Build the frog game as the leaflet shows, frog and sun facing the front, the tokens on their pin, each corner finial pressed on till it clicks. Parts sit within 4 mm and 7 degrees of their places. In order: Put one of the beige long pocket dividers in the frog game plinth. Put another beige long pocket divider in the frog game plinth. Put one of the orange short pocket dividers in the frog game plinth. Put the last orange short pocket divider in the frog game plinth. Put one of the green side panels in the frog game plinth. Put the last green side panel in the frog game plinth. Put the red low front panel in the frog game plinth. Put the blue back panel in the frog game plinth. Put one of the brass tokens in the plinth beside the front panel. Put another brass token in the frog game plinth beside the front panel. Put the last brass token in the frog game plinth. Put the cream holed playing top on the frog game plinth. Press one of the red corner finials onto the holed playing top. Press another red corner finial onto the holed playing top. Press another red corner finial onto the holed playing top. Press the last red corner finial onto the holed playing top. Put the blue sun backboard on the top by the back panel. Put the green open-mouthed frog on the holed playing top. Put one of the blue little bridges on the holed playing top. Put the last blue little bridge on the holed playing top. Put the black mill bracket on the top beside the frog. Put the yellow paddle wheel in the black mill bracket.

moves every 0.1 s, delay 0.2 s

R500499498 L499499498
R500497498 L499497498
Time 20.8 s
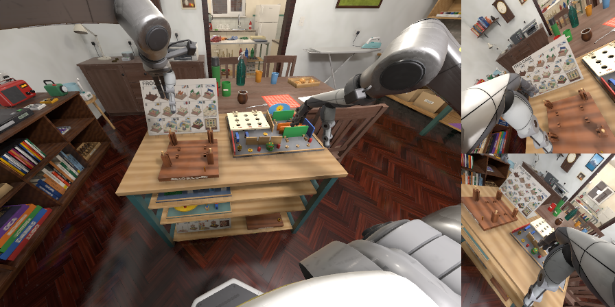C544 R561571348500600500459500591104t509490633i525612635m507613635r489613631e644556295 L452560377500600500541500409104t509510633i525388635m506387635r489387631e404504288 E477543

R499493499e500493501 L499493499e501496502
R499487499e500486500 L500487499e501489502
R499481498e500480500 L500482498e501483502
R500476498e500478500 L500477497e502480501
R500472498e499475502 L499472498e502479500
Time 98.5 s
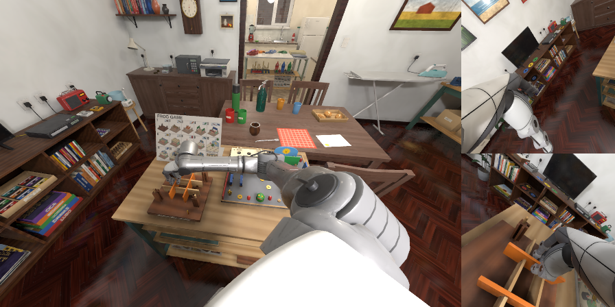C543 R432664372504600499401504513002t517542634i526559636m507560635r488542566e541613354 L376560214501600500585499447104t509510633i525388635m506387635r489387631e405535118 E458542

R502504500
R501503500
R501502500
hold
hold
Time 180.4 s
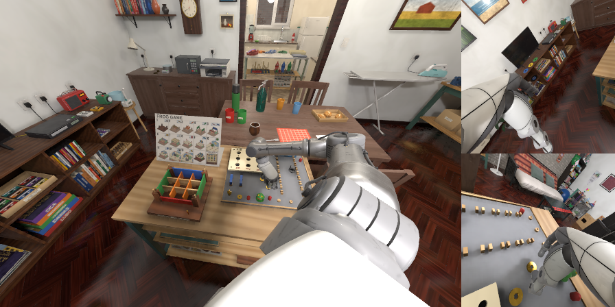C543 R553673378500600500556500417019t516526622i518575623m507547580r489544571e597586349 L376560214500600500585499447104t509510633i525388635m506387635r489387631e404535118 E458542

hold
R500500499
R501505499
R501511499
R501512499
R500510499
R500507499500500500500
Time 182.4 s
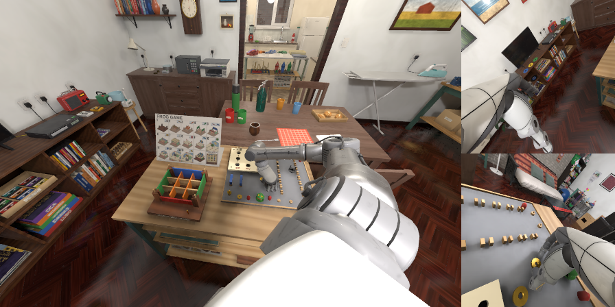C543 R553679377500600500556500417010t517532622i518571624m507547580r489544571e595591349 L376560215500600500585499447104t509510633i525388635m506387635r489387631e404535118 E458542

Rt500503499i500497498m500500499r500500499
Rt501506499i501495498m500500497r500500497
Rm500500496r500500497
Rt500505499r500500497
Rt500504499m500500497r500500497
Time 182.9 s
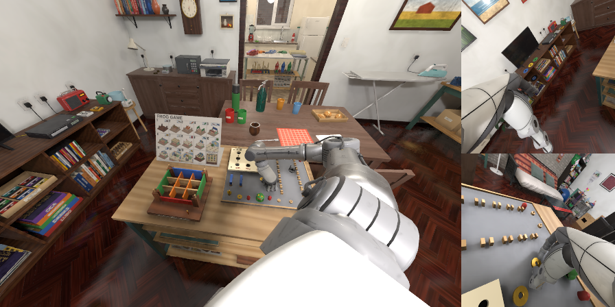C543 R553679377500600500556500417008t517534622i518568623m507547579r489544570e595591349 L376560215500600500585499447104t509510633i525388635m506387635r489387631e404535118 E458542

Rt500504499m500500497r500500497
Rt500504499m500500497r500500497
Rm500500497r499498500
Rr499499500
hold
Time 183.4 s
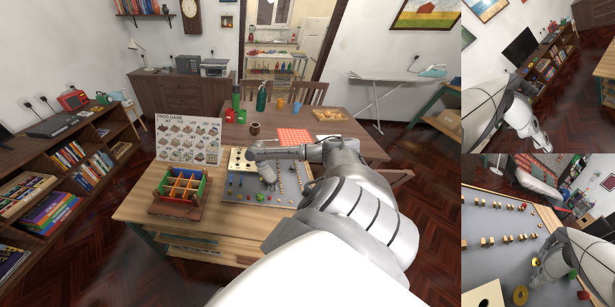C543 R553679378500600500556500417007t517534622i518568624m507547573r489544565e595590349 L376560215500600500585499447104t509510633i525388635m506387635r489387631e404535118 E458542

Rr500499501
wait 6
R501497499
R501493499
R501491499
R500490500
R500490500
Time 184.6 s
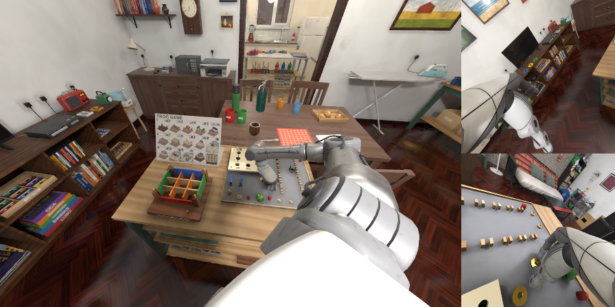C543 R553678377500600500556500417007t517535622i518568624m507547572r488541566e596589349 L376560214500600500585499447104t509510633i525388635m506387635r489387631e404535118 E458542

R500490499
hold
hold
R501499500
hold
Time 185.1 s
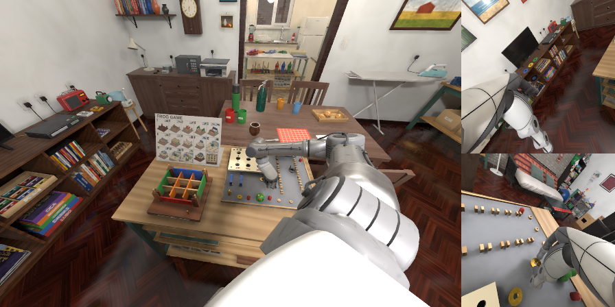C543 R553674377500600500556500417007t517535622i518568624m507547572r488541566e597587349 L376560214500600500585499447104t509510633i525388635m506387635r489387631e404535118 E458542

hold
hold
R497491498
R494483496
R487478494e497484508
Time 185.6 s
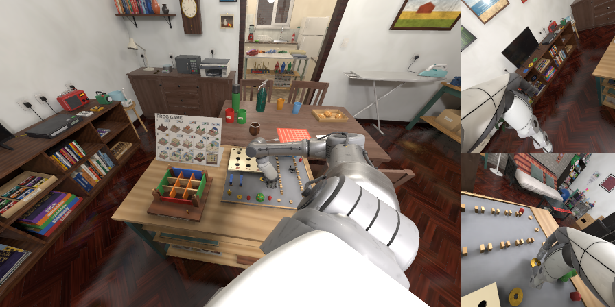C543 R553673377500600500556500417007t517535622i518568624m507547572r488541566e597586349 L376560214500600500585499447104t509510633i525388635m506387635r489387631e404535118 E458542

R479476491500499499500e493482511
R472475488e489483513
R468477487500499499500e485487514
R465479486500499499500e482496513
R464481485500499499500e479496514
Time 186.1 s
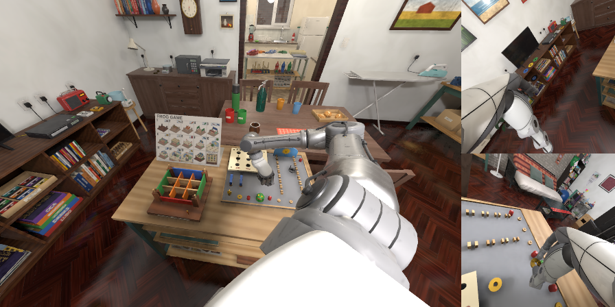C543 R542661373501600501557500418007t517535622i518568624m507547572r488541566e595579354 L376560215500600500585499447104t509510633i525388635m506387635r489387631e404535118 E458542

R463483484501499499500e475493516
R462484484501498499500e472495516
R461485484500498499500e468497516
R459486484500498499500e467498515
R458488483501498499500e463497515
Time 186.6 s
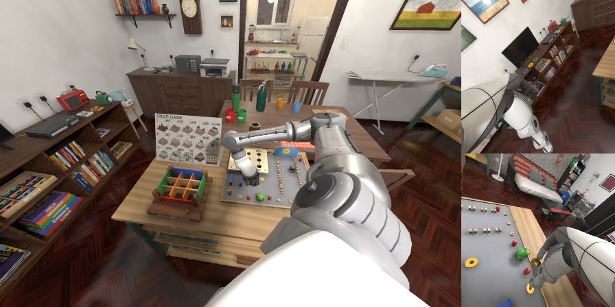C543 R522652365504600503559500420007t517535622i518568624m507547572r488541566e583575361 L376560214500600500585499447104t509510633i525388635m506387635r489387631e404535118 E458542

R457489482501499499500e459499514
R456490482501499499500e455498513
R455491482501498499500e453498511
R453493481501498499500e449502508
R452496480501498499500e446499506
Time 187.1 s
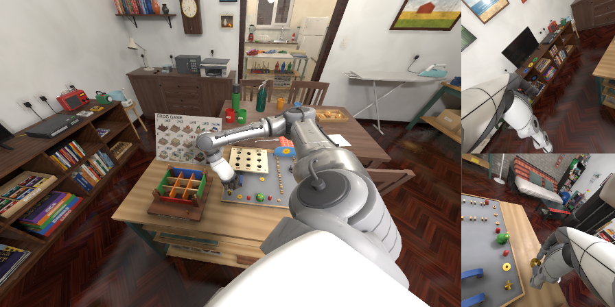C543 R499646355507600506562500421007t517535622i518568624m507547572r488541566e562574369 L376560214500600500585499447104t509510633i525388635m506387635r489387631e404535118 E458542

R452499480501498499500e445502502
R452502480501498499500e446508497
R455507481501498499500e449513493
R459511483e451507492
R465514486501499500500e455502491
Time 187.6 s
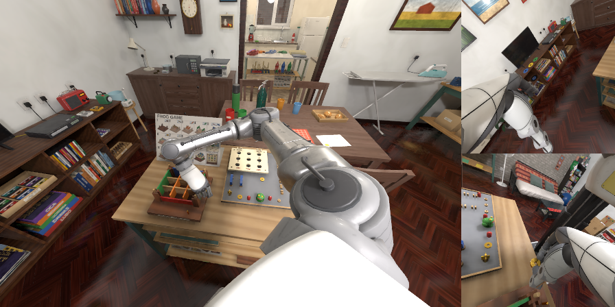C543 R472646344510599508565499424007t517535622i518568624m507547572r488541566e533575371 L376560214500600500585499447104t509510633i525388635m506387635r489387631e405535118 E458542

R471517488501499500500e464504490
R479519491501499500500
R485520493
R490520495500499501500
R494519497
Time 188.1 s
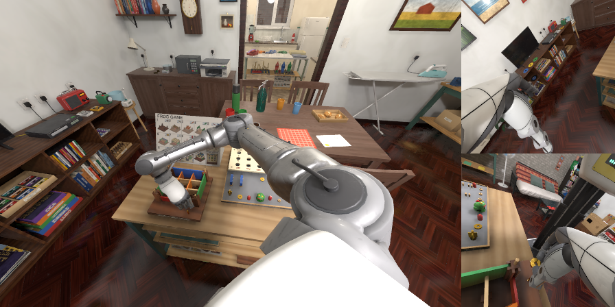C543 R456655338512599510566499425007t517535622i518568624m507547572r488541566e511579365 L376560214501600500585499447104t509510633i525388635m506387635r489387631e405535118 E458542

R497517498
R499515499
R500510500
R501506499
hold
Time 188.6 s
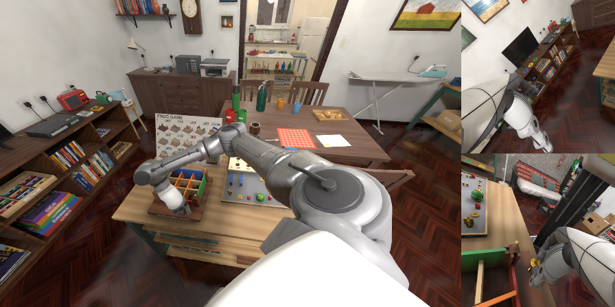C543 R453665337512599510567499426007t517535622i518568624m507547572r488541566e506586361 L376560214500600500585499447104t509510633i525388635m506387635r489387631e405535118 E458542

R501500500
R501499500501500500500
hold
hold
hold
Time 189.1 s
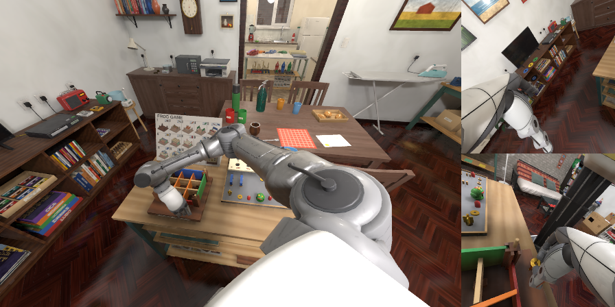C543 R452666336512599510567500426007t517535622i518568624m507547572r488541566e506587361 L376560214501600500585499447104t509510633i525388635m506387635r489387631e405535118 E458542

hold
R502499500
hold
R502499500
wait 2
R501501500501500498500
R500502499503500496500
R500502499503500496500
R501501500
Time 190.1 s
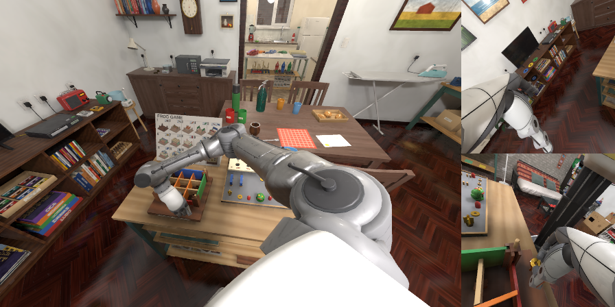C543 R453666336513599511567499426007t517535622i518568624m507547572r488541566e505587360 L376560214500600500585499447104t509510633i525388635m506387635r489387631e405535118 E458542

R502501500500500500500
R502500500
hold
hold
R501499499501500499500
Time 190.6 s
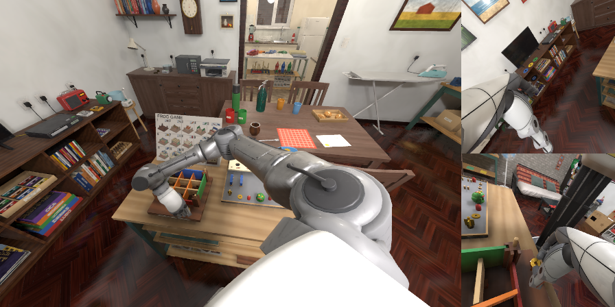C543 R453667336516598513567499426007t517535622i518568624m507547572r488541566e503587359 L376560214501600500585499447104t509510633i525388635m506387635r489387631e405535118 E458542

R501499499501500498500
R501501500
R501502500
R502503500
R502503500
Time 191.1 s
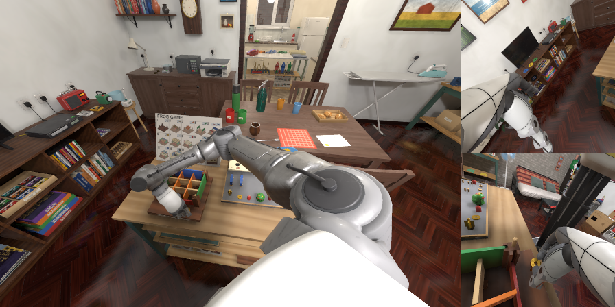C543 R453667336518597514567498426007t517535622i518568624m507547572r488541566e502587359 L376560214501600500585499447104t509510633i525388635m506387635r489387631e405535118 E458542

R501507500
R501510500
R501511499
R501510499
R502508500
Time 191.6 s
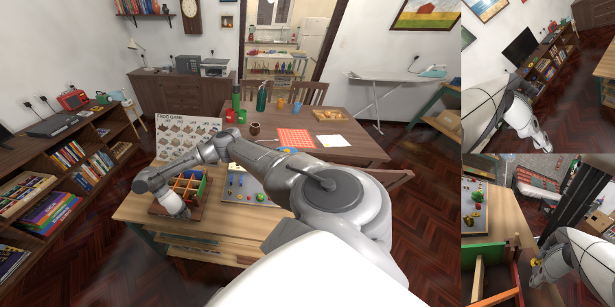C543 R453671336518597514567498426007t517535622i518568624m507547572r488541566e502590358 L376560214500600500585499447104t509510633i525388635m506387635r489387631e405535118 E458542

R502505500
hold
hold
hold
Rt500502499i500498499
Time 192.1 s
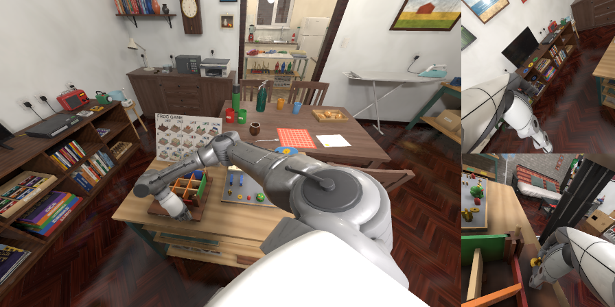C543 R453675336518597514567498426007t517535622i518567624m507547572r488541566e501592356 L376560214501600500585499447104t509510633i525388635m506387635r489387631e405535118 E458542

Rt500500499i500500501
Rt500499500i500501500
hold
Rt500498501i500502500
Rt499495500i499505500m500500504r500501502
Rt499495500m500500506r501502504
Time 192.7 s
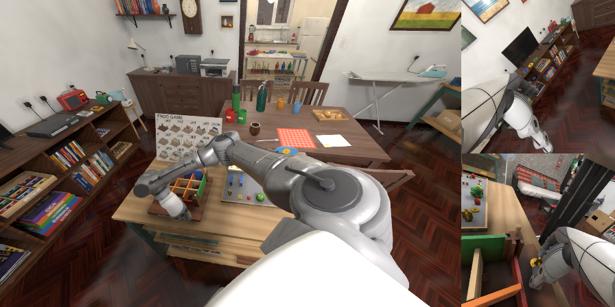C543 R453675336518597514567498426007t517534622i518568624m507547572r488541566e501592356 L376560214501600500585499447104t509510633i525388635m506387635r489387631e405535118 E458542

Rm500500506
Rm500500504
Rm500500503r500500501
Rr500500501
hold
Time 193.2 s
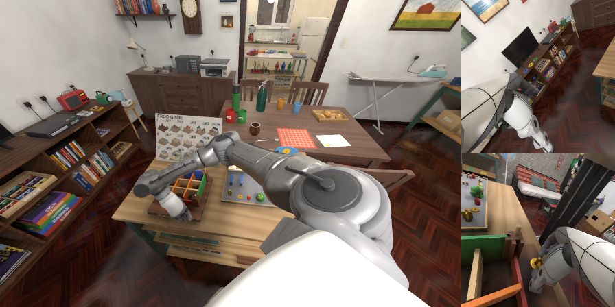C543 R453675336518597514567498426015t516529622i517573624m507547579r489543570e501592356 L376560214501600500585499447104t509510633i525388635m506387635r489387631e405535118 E458542

hold
R502490500t500497500i500502500
R503478501500499500500e502485507
R507467504499496501500e507478512
R512460506498493502500e514476515
R522457511497492503500e520463520
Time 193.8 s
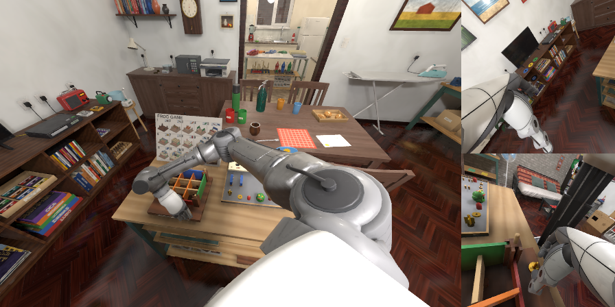C543 R453668337518597515568499427018t516526622i517575624m507547580r489543571e502589358 L376560214501600500585499447104t509510633i525388635m506387635r489387631e405535118 E458542

R532458517497490503500e529456522
R542465523496489502500e538466519
R548474526496489502500e545477515
R551484528496490502500e549483511
R553492529496490502500e552484508
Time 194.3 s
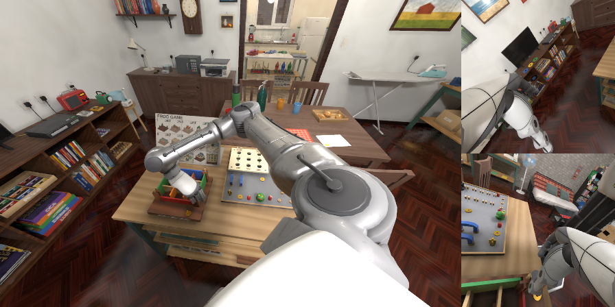C543 R468648345509599512580500440019t516526622i517575624m507547580r489543571e517570369 L376560214501600500585499447104t509510633i525388635m506387635r489387631e405535118 E458542

R553499529496490502500
R553503529497490501500
R552506529497491501500
R552510529497492501500
R551513528498493501500
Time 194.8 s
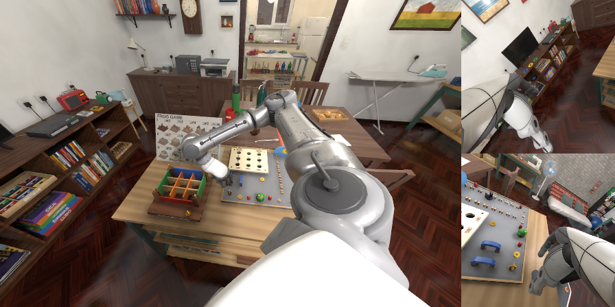C543 R496646361503600506590500457019t516526622i517575624m507547580r489543571e545562373 L376560214501600500585499447104t509510633i525388635m506387635r489387631e405535118 E458542

R551515528498493501500
R550517527499494500500e532494492
R549520527499496500500
R547522526499497500500
R545524525500497501500
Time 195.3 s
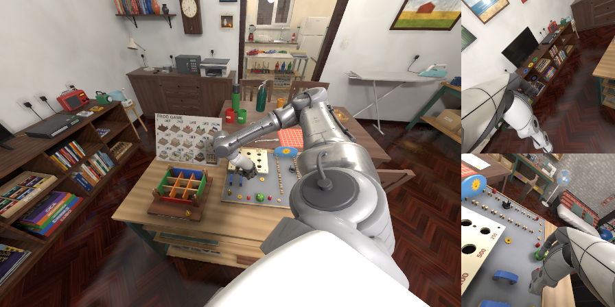C543 R522654377501600501595500468019t516526622i517575624m507547580r489543571e567559369 L376560214500600500585499447104t509510633i525388635m506387635r489387631e404535118 E458542

R540525521
R534524518501499500500
R525522514501499500500
R518520509
R510515504
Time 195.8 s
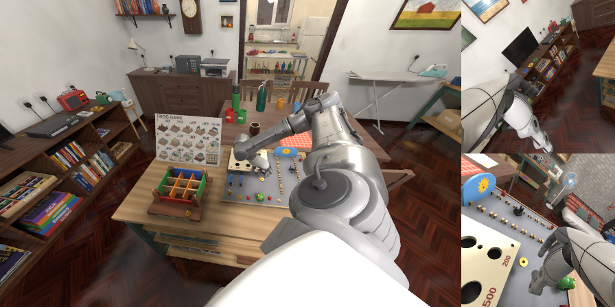C543 R542666388500600500596500472019t516526622i517575624m507547580r489543571e577561366 L376560214500600500585499447104t509510633i525388635m506387635r489387631e404535118 E458542

R504509501
R501504500
hold
R500499499
hold
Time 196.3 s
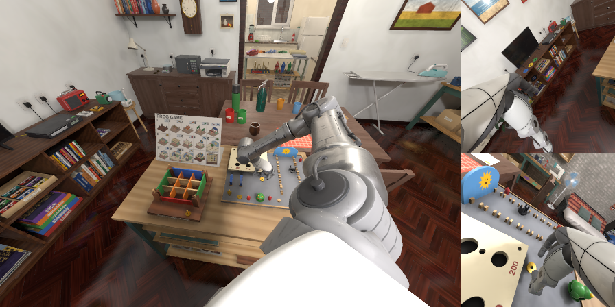C543 R547673391500600500596500472019t516526622i517575624m507547580r489543571e578565365 L376560214500600500585499447104t509510633i525388635m506387635r489387631e404535118 E458542

hold
hold
hold
R499499499
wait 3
R501505499
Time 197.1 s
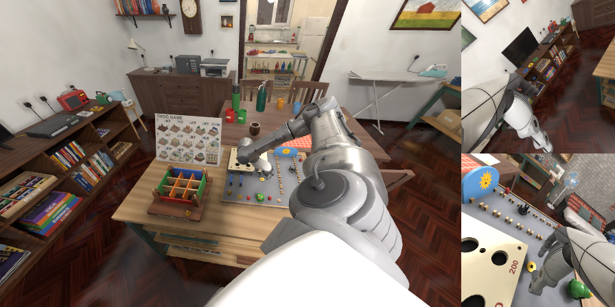C543 R547673391500600500596500472019t516526622i517575624m507547580r489543571e578565365 L376560214500600500585499447104t509510633i525388635m506387635r489387631e404535118 E458542

R501511499
R500513499
R500511500
R500507500
R500504499
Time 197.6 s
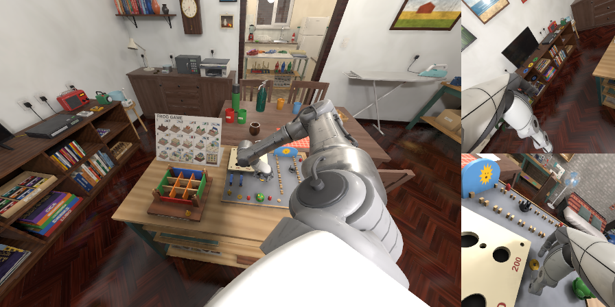C543 R547678391500600500596500472019t516526622i517575624m507547580r489543571e576568365 L376560214500600500585499447104t509510633i525388635m506387635r489387631e404535118 E458542

hold
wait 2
Rt500501500i500498500
Rt501505500i500495500
hold
Rt501504500i501495500
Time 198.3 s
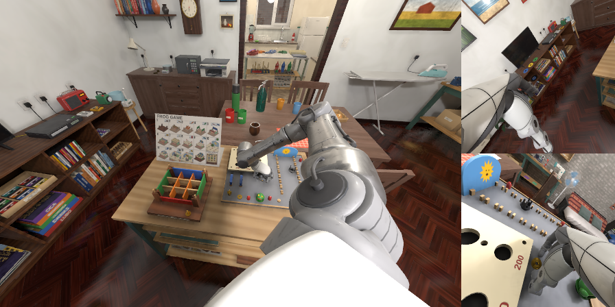C543 R547680391500600500596500472018t516526622i518575623m507547580r489543571e576569365 L376560214500600500585499447104t509510633i525388635m506387635r489387631e404535118 E458542

Rt501504500i501495500
Rt501504500i501495500
Rt500504500i500495500
Rt500499500i500499500
Rt500502499i500497498m500500499r500500499
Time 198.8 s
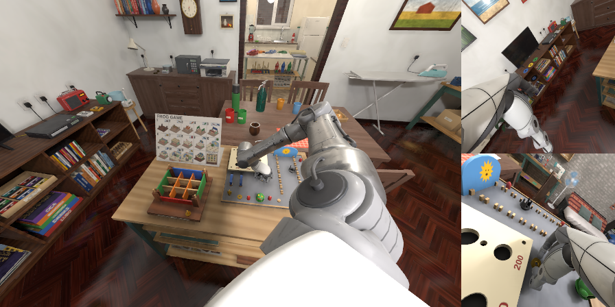C543 R547679391500600500596500472009t517533622i518569624m507547580r489543571e576569366 L376560214500600500585499447104t509510633i525388635m506387635r489387631e404535118 E458542

Rt500504499i501495498m500500497r500500497
Rm500500496
Rt500504499r500500497
Rt500504499m500500497r500500497
R501501500t500504499m500500497r500500497
Rm500500497r500500497
Rm500500497r499499500
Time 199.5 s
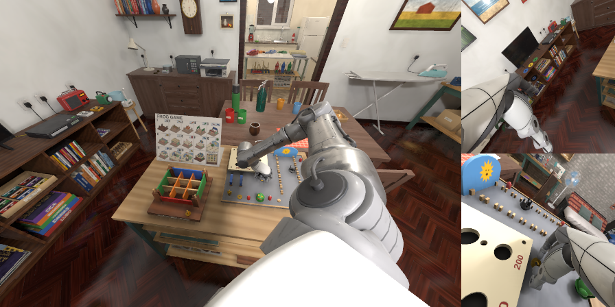C543 R547679391500600500596500472008t517534622i518568623m507547576r489543567e576569366 L376560214500600500585499447104t509510633i525388635m506387635r489387631e404535118 E458542

hold
hold
Rr500499501
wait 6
R501497500
R501493500
R501491500
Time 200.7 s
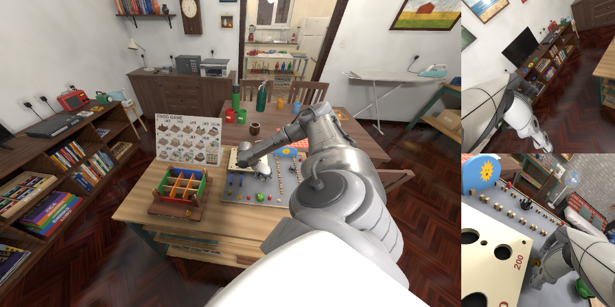C543 R547679391500600500596500472008t517534621i518568623m507547571r489541566e576569366 L376560214500600500585499447104t509510633i525388635m506387635r489387631e404535118 E458542

R501490499
R500489499
R500490499
R500494500
R501498500
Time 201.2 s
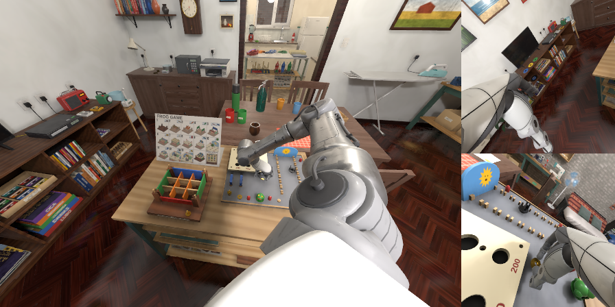C543 R547675391500600500596500472007t517534622i519567623m507547571r489541566e577566365 L376560214500600500585499447104t509510633i525388635m506387635r489387631e404535118 E458542

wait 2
R501499499
hold
R500495499
R499488498
R494480496
